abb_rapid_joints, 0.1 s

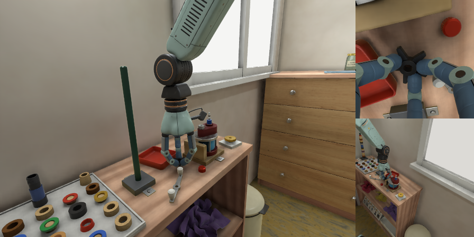R joints 10 33 99 3 38 -127, 477 -94 32, -1 0 -100, -42 91 0, 16, tips 0 -26 146, 10 5 146, -9 5 146. Torso joints 194. Base. Camera 302 323 289, 37 -89 -28, -93 -37 -5
MoveAbsJ [10.4,32.8,99.4,2.6,37.7,-126.8], vmax, fine, tool0;
g_MoveTo 15.8;
Set_thumb [0.0,-25.9,146.1];
Set_index [9.6,5.3,145.7];
Set_middle [-9.4,5.4,145.8];
Set_torso [193.5];
Set_base [0.0,0.0,0.0];

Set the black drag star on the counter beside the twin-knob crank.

MoveAbsJ [10.3,34.2,99.5,2.7,36.0,-126.9], vmax, fine, tool0;
g_MoveTo 1.0;
Set_thumb [0.0,-13.9,141.5];
Set_index [-5.4,-3.0,136.7];
Set_middle [5.6,-2.9,136.8];
Set_base [0.1,-0.1,0.0];
